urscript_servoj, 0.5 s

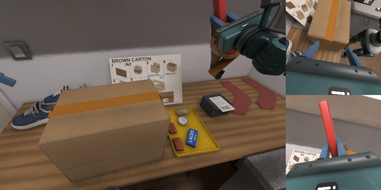R joints 102 86 -90 129 -1 -41 -113, 519 -342 494, 97 3 23, -7 -91 40, 22. L joints 107 72 -89 95 137 -85 -62, 433 273 362, 2 -71 -70, -100 -1 -1, 88. Torso joints 482. Base. Head -12 38. Camera 114 -18 552, 77 -16 -62, -21 -98 0
servoj([1.7869, 1.5082, -1.5675, 2.2576, -0.0204, -0.7220, -1.9733]) # right
rq_move(204) # right
servoj([1.8637, 1.2592, -1.5475, 1.6555, 2.3931, -1.4846, -1.0752]) # left
rq_move(50) # left
set_torso([0.482])
set_base([0.000, 0.000, 0.0000])
set_head([-0.2089, 0.6628])

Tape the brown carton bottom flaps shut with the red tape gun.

servoj([1.6710, 1.5783, -1.6016, 2.3373, 0.0671, -1.1329, -1.7366]) # right
rq_move(255) # right
servoj([1.8637, 1.2606, -1.5474, 1.6566, 2.3932, -1.4845, -1.0755]) # left
set_base([0.000, 0.000, 0.0001])
set_head([-0.2070, 0.6641])
